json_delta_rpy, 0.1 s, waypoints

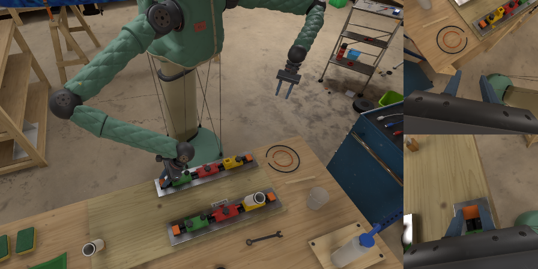R 501 -597 70, -22 -51 -83, -92 40 -1, 35. L 603 118 238, 16 -48 -87, -95 -32 0, 42. Base. Camera 1075 -865 1124, -48 43 -76, 67 74 -1

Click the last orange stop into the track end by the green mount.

{"right": {"position": {"x": 0.9, "y": -1.5, "z": -6.2}, "grip": 0.23}, "left": {"position": {"x": 0.1, "y": -0.1, "z": -0.1}}, "base": {"forward": -0.7, "left": 0.3, "turn_left": 0.0}}
